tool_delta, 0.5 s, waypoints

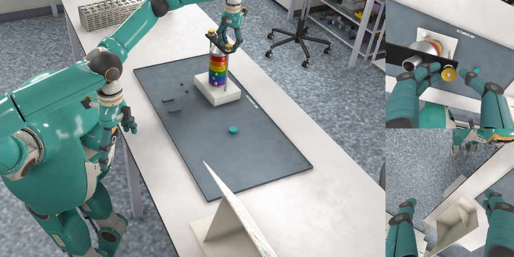R -184 741 793, 0 100 0, 33 0 94, 126, tips 0 -75 146, 12 74 147, -12 74 147. L 153 832 1469, 0 100 0, 63 0 -77, 35, tips 0 27 145, 12 -25 146, -12 -25 146. Base. Camera 1108, 1 65 76, 100 -1 0

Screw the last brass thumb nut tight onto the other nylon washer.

R500500500 L502498499500500365501t500500500i500500500m500500500 B500500500
